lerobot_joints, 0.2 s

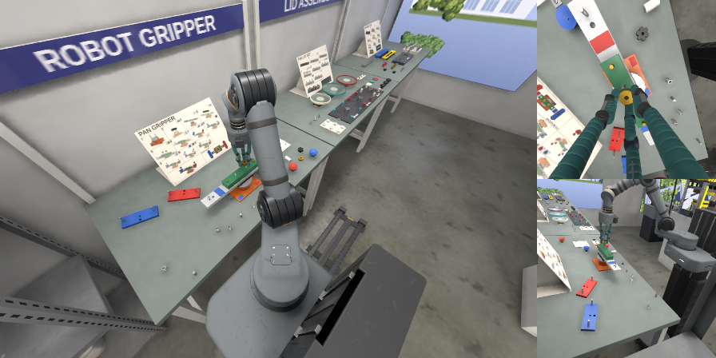R joints 47 -24 28 100 -17 60 -147, 506 -266 163, 0 -1 -100, -95 -30 1, 27. Torso joints 813. Base. Camera -7 113 793, 44 -47 -77, -73 -69 0
{"j1.pos": 47.2, "j2.pos": -23.5, "j3.pos": 28.4, "j4.pos": 100.2, "j5.pos": -16.7, "j6.pos": 60.2, "j7.pos": -147.2, "grip.pos": 21, "t1.pos": 813.4, "forward.pos": 0.0, "left.pos": 0.0, "turn_left.pos": 0.0}

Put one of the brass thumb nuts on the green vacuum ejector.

{"j1.pos": 47.1, "j2.pos": -23.7, "j3.pos": 28.9, "j4.pos": 99.5, "j5.pos": -16.1, "j6.pos": 60.1, "j7.pos": -148.8, "grip.pos": 14, "t1.pos": 813.4, "forward.pos": 0.0, "left.pos": 0.0, "turn_left.pos": 0.0}
